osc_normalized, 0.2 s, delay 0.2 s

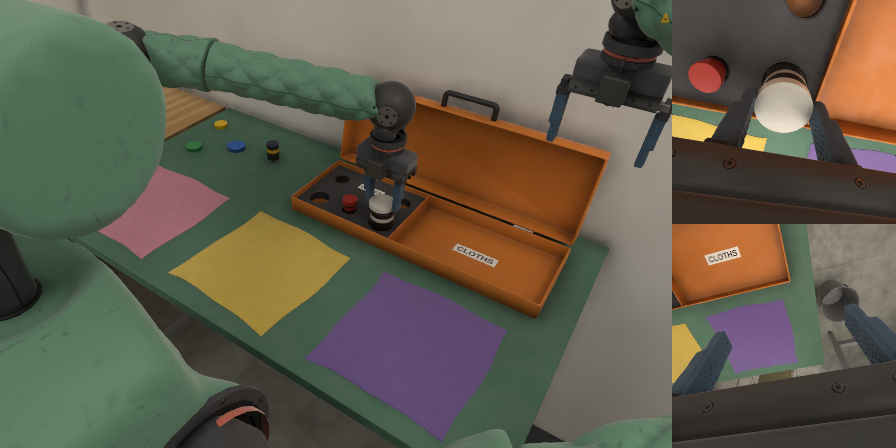R 732 -267 340, 0 0 -100, 0 -100 0, 110. L 749 75 83, 0 0 -100, 0 -100 0, 52. Camera -16 -333 714, 64 44 -63, 57 -82 1

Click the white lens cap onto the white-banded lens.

[0.000, 0.000, 0.000, 0.000, 0.000, 0.000, -1.00, 0.002, -0.001, -0.020, 0.000, 0.000, 0.000, 0.20]
